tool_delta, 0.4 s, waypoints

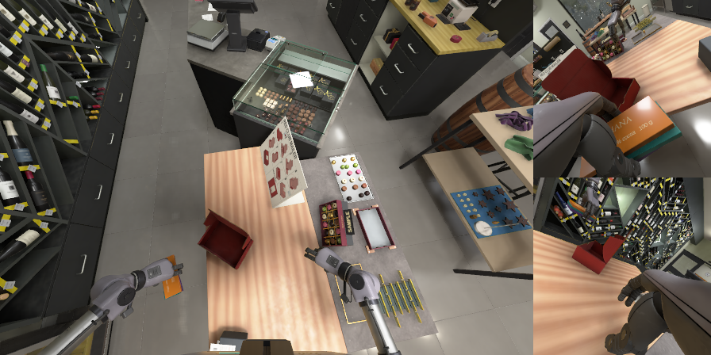R 208 864 -11, -20 97 13, -78 -24 57, 56, tips 15 11 125, 24 82 125, 5 83 125, -11 40 66, -27 38 59. L -393 834 -68, -10 99 -4, -89 -11 -44, 53, tips 15 -7 124, 23 -75 125, 5 -75 125, -12 -43 55, -28 -40 51. Base. Head 0 66. Camera 1885, 0 91 41, 100 0 0

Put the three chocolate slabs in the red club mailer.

R500500500500500500501t500500500i500499501r500500500l500500499 L509461524506502466485t501477498i499511498m500510497r500500500l500500500 B500500500 E500500
